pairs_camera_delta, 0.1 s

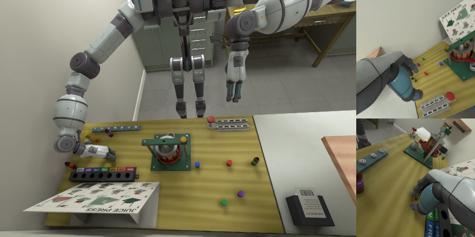R -415 235 972, 12 55 83, 99 1 -15, 17, tips 21 40 152, 33 76 154, 9 77 154. L 230 -119 709, 13 56 82, 3 -83 56, 59, tips 21 -18 153, 34 -98 155, 9 -98 155. Base. Camera 899, -13 -55 -82

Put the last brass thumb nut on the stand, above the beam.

R: position x=-1 y=-6 z=-8 rotation rx=+0.0 ry=+0.0 rz=-0.1 grip=-15 thumb thumb_x=+0 thumb_y=+23 thumb_z=-8 index index_x=-2 index_y=-11 index_z=-4 middle middle_x=-1 middle_y=-13 middle_z=-6 | L: position x=+0 y=+0 z=+0 grip=+1 thumb thumb_x=+0 thumb_y=+0 thumb_z=+0 index index_x=+0 index_y=+0 index_z=+0 middle middle_x=+0 middle_y=+1 middle_z=+0 | base forward=+0 left=+0 turn_left=+0.0
